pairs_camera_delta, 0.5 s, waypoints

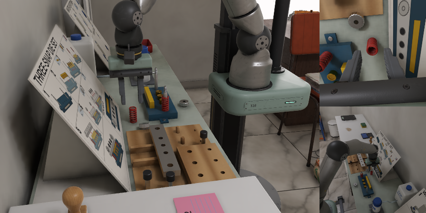R -77 -21 914, 1 90 43, -98 9 -15, 36. Camera 421, -1 -90 -43

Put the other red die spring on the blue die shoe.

position x=+1 y=+30 z=+15 rotation rx=+0.1 ry=+0.0 rz=-0.1
